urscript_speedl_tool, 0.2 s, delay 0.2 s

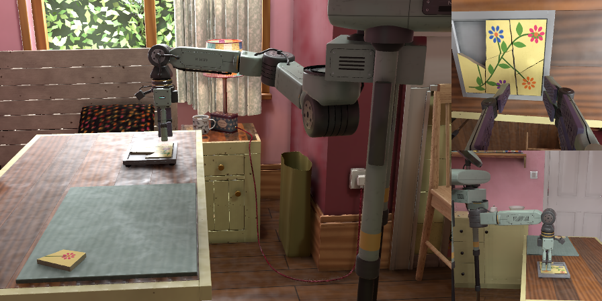R -200 457 1627, 1 100 -7, -7 7 100, 55. Base. Camera 1279, 0 30 95, 100 1 0

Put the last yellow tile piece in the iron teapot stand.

speedl(in_tool([0.065, -0.199, 0.002, -0.01, -0.01, -0.79]), a=5)
rq_move(114)
set_base([0.000, 0.000, 0.00])
